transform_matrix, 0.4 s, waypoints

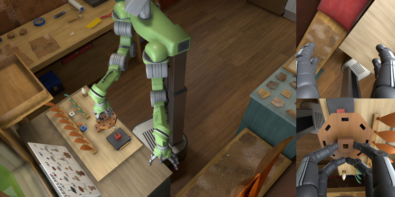R 413 119 258, 2 -13 -99, 99 16 -1, 27, tips 18 -21 147, 18 22 147, -18 7 142, -18 -7 142. L 237 536 189, 8 19 -98, 77 -64 -5, 126, tips 18 74 147, 18 -74 147, -18 -74 147, -18 74 147. Base. Camera 502 1039 1540, -23 -56 -80, -88 46 -6
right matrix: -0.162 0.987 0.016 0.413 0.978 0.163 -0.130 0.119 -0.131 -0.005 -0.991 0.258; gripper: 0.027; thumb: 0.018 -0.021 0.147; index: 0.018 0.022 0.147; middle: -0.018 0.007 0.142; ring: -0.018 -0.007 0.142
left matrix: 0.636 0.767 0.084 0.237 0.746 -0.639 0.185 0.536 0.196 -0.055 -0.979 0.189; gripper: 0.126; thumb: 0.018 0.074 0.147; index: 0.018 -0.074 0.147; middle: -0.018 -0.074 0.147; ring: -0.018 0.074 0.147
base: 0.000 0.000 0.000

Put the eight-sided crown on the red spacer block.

right matrix: -0.245 0.969 0.027 0.388 0.962 0.246 -0.120 0.167 -0.123 -0.003 -0.992 0.248; gripper: 0.012; thumb: 0.018 -0.010 0.143; index: 0.018 0.006 0.142
left matrix: 0.636 0.767 0.085 0.236 0.746 -0.640 0.184 0.535 0.196 -0.053 -0.979 0.189
